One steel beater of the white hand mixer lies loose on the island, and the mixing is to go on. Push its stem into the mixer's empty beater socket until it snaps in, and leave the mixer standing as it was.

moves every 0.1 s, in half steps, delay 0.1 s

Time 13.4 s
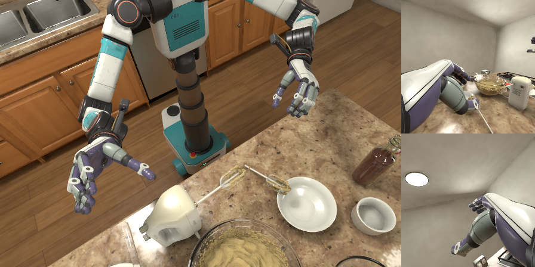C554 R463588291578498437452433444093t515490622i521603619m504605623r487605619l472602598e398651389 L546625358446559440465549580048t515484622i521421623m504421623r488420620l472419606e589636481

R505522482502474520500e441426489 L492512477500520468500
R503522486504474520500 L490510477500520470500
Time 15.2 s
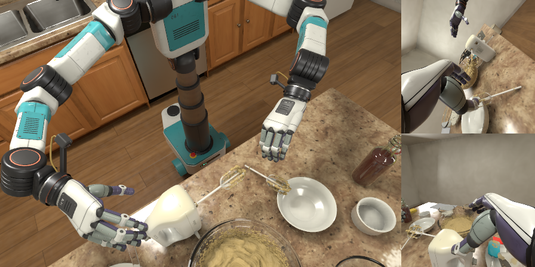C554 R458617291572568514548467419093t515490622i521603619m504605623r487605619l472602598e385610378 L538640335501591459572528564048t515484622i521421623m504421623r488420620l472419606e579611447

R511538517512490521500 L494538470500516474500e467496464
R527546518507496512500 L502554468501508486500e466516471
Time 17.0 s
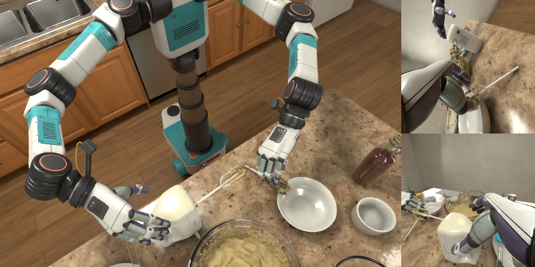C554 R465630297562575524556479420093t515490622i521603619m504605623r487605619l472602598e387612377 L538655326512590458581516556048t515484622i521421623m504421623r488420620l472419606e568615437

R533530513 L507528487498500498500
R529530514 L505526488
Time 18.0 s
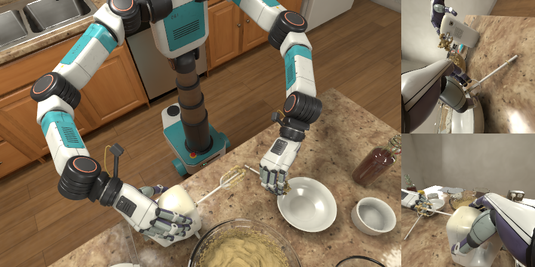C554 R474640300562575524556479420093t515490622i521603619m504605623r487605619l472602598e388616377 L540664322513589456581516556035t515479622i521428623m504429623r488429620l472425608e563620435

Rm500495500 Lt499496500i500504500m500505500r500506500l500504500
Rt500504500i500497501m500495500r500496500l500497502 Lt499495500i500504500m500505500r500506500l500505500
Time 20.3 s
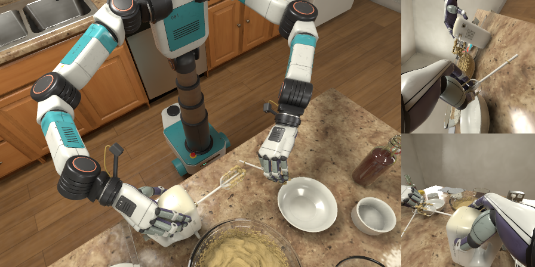C554 R474640300562575524556479420078t515502622i521598621m503594623r488592620l472592603e389616377 L538654326515585450571526566011t516466620i522440622m505440623r487442620l472442608e573615442

L473488514483472513500
L475492512483470513500
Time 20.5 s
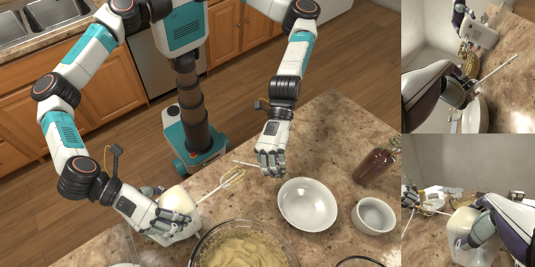C554 R474640300562575524557479420079t515502622i521598621m503594623r488592620l472592603e389616377 L535652327517583447562533571011t516466620i522440622m505440623r487442620l472442608e575617444

L477490512483470513500
L477488510483470513500
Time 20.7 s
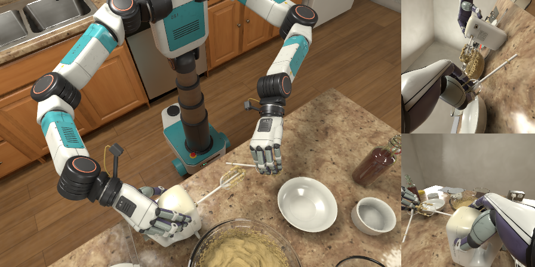C554 R474640300562575524557479420079t515502622i521598621m503594623r488592620l472592603e389616377 L533651329518581444552540575011t516466620i522439622m504440623r488443620l472442608e574624446

Rt500532496m501489499 L477488510481470512500
L477490512483470511500
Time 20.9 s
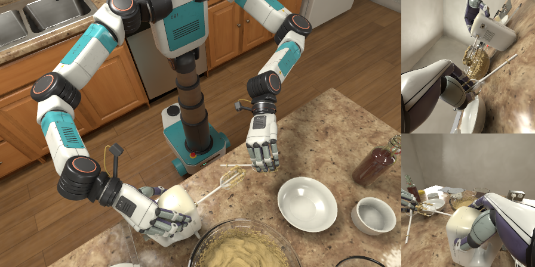C554 R474640300562575524557479420079t515502622i521598621m503594623r488592620l472592603e389616377 L530650330520578441541548578011t516466621i522439622m504440623r488443620l472442608e571633448

L477490512483470511500
L477490512483470511500e454554500
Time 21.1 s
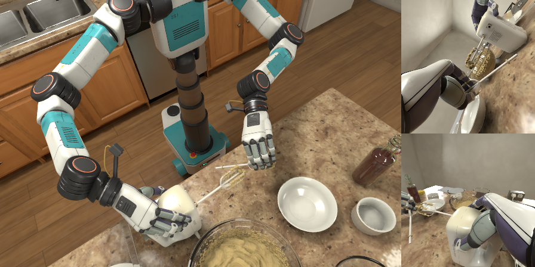C554 R474640300562575524557479420079t515502622i521598621m504593623r488592620l472592603e389616377 L528649331523576439529554579011t516466621i522439622m504440623r488443620l472442608e567641448

L475492512483470511500e452548496
L475490510483470511500
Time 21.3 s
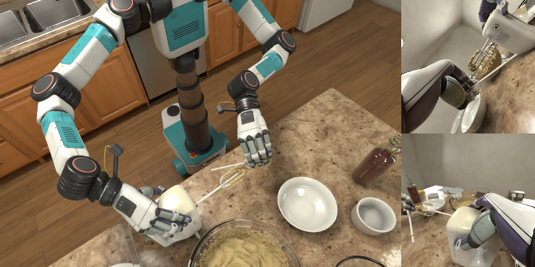C554 R474640300562575524557479420079t515502622i521598621m504593623r488592620l472592603e389616377 L525648333527573437518561578011t516466621i522439622m504440623r488443620l472442608e562647449

L475490510483470511500
L475490512483470511500
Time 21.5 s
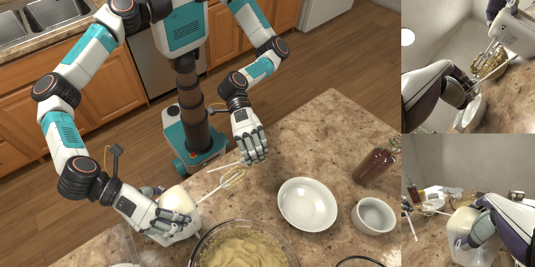C554 R474640300562575524557479420079t515502622i521598621m504593623r488592620l472592603e389616377 L523647334531570436506566575011t516466621i522439622m504440623r488443620l472442608e556652448

L477492512483470511500
L477492510483472511500
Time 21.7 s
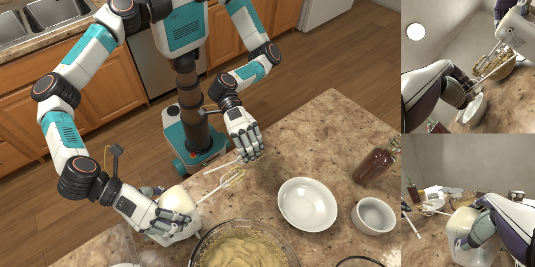C554 R474640300562575524557479420079t515502622i521598621m504593623r488592620l472592603e389616377 L520645335535568435494571570011t516466621i522439622m504440623r488443620l472442608e549656447

L475490510485472511500e447510484
L472490502485472511500e456492473
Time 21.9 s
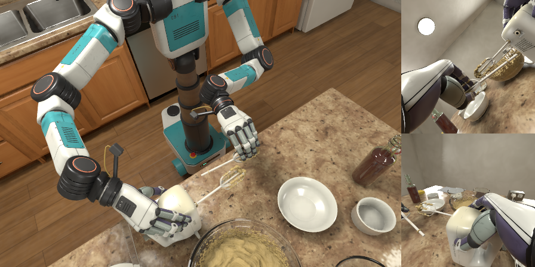C554 R474640300562575524556479420079t515502622i521598621m504593623r488592620l472592603e389616377 L518644336539565435483575564011t516466621i522439622m504440623r488443620l472442608e543659446

L469494486487476509500t503475489i498516495r500504499e459476461
L470498474490482507500e467468458
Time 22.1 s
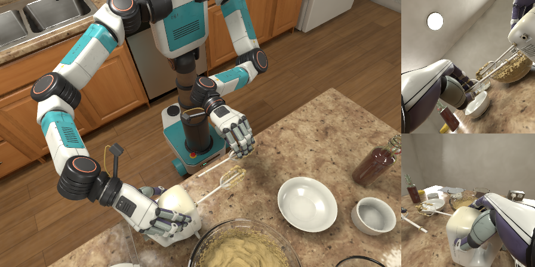C554 R474640300562575524556479420079t515502622i521598621m504593623r488592620l472592603e389616377 L515643337543563435473577558011t516466621i522439622m504440623r488443620l472442608e538658444

L476498474494488504500e477464462
Rt500532496i499487502m501489500 L484498481496494502500e488474475
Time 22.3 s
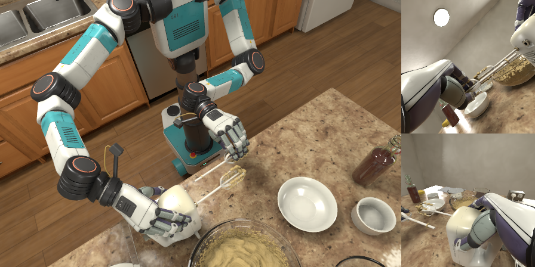C554 R474640300562575524556479420079t515502622i521598621m504593623r488592620l472592603e389616377 L512643334546562436467579552011t516466621i521439622m504441623r488444620l472442608e534655439

Le495488488
R500500502
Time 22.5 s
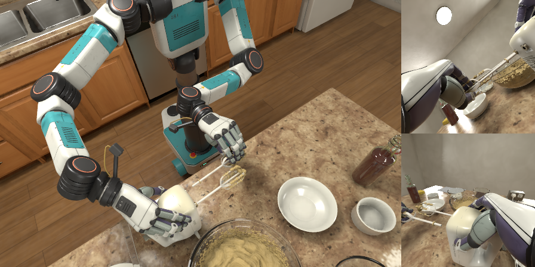C554 R474640300562575524556479420079t515502622i521598621m504593623r488592620l472592603e389616377 L510643332547561436465579550011t516466621i520439622m504441623r488444620l472442608e532652436

hold
hold
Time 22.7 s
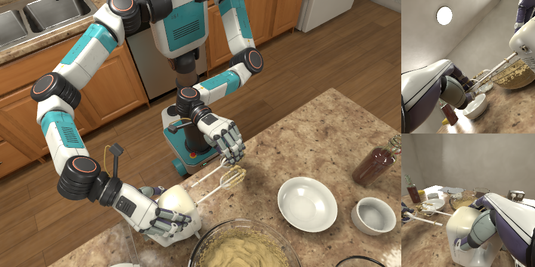C554 R474640300562575524556479420079t515502622i521598621m504594623r488592620l472592603e389616377 L509643331547561436465579550011t516466621i520439622m504441623r488444620l472442608e532651436

hold
L498498496502500500500t501475489r500504499e502492494
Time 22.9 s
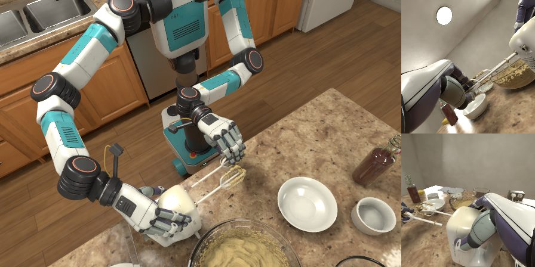C554 R474640300562575524556479420079t515502622i521598621m504594623r488592620l472592603e389616377 L510643331547561436465579550011t516466621i520439622m504441623r488444620l472442608e532651436

L495498492504502498500e503484488
L493496492e505480488
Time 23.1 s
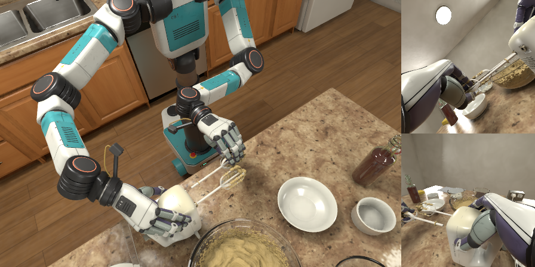C554 R474640300562575524556479420079t515502622i521598621m504594623r488592620l472592603e389616377 L509643331547562437465579551011t516466621i520439622m504441623r487444620l472442608e532651435

L494498494502502498500r501502499e505482488
L492496495502502498500e503482488
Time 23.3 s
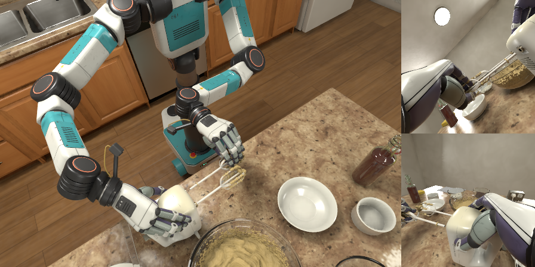C554 R474640300562575524556479420079t515502622i521598621m504594623r488592620l472592603e389616377 L509643330547562437466579552011t516467621i520439622m504441623r487444620l472442608e533649434

L492498495e501484490
L492498495r500504498e499484490
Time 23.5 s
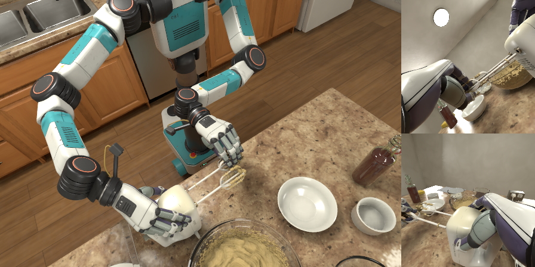C554 R474640300562575524556479420079t515502622i521598621m504594623r488592620l472592603e389616377 L507642329547562437467578553011t516467621i520439622m504441623r488443620l472442608e533647433

L492500495e499486490
L492498495e499484490
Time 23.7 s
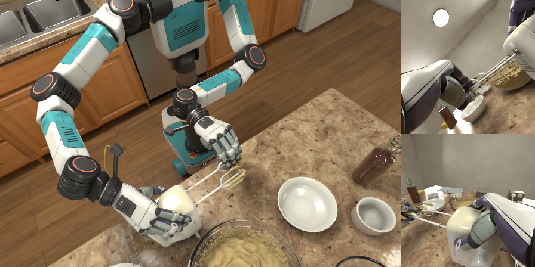C554 R474640300562575524556479420079t515502622i521598621m504594623r488592620l472592603e389616377 L507643329547562437467578553011t516467621i520439622m504441623r487444619l472442608e533645432

L494498494e499486490
Le500492494
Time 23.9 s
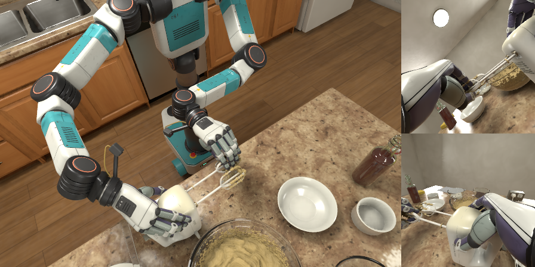C554 R474640300562575524556479420079t515502622i521598621m504594623r488592620l472592603e389616377 L506642328547562437467579553011t516467621i520439622m504441623r487444619l472442608e533643431

L498498500
hold
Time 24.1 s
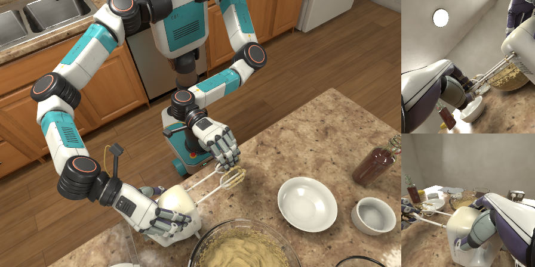C554 R474640300562575524556479420079t515502622i521598621m504594623r488592620l472592603e389616377 L506643328547562437467578553011t516467621i520439622m504441623r487444619l472442608e533642430

hold
L498500500
L494498498e498490494
